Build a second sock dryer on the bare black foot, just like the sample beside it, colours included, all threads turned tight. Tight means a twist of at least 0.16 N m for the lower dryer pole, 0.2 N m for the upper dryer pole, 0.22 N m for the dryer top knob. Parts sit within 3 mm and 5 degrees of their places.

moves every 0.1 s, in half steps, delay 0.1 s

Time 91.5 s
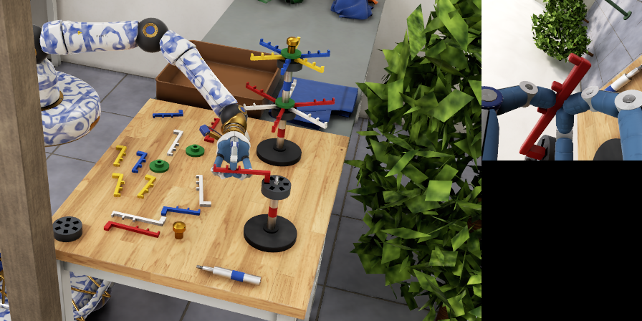C533 R511734596501506400502600506006t500485633i506507630m494507630e449689694

R500510500
hold
hold
hold
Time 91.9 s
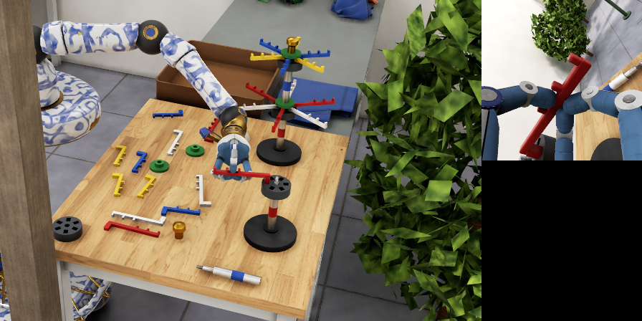C533 R511735596501506400502600506006t500485633i506507630m494507630e449691693

R498500500e500514516
Re499530533
R500498500e496548542
R500496500e497550538
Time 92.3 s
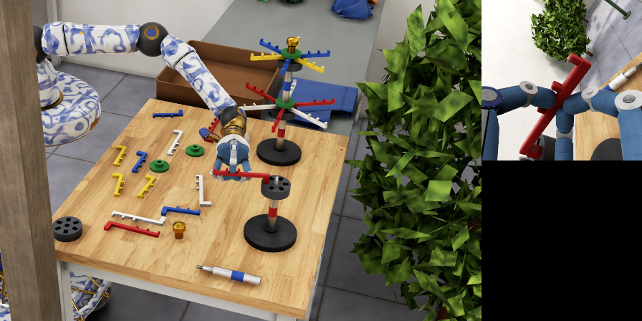C533 R511736595501506400501600506006t500485633i506507630m494507630e449694697

R500494500
Re495548521
R500496498e492572525
R503496503499500498500e487570520
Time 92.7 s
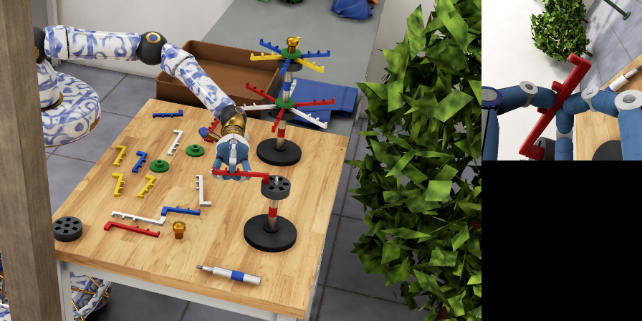C533 R511736595501507400501600507006t500485633i506507630m494507630e448704703

R500498502e489558510
R500498500e489556504
R500496500e488556497
Re485556494
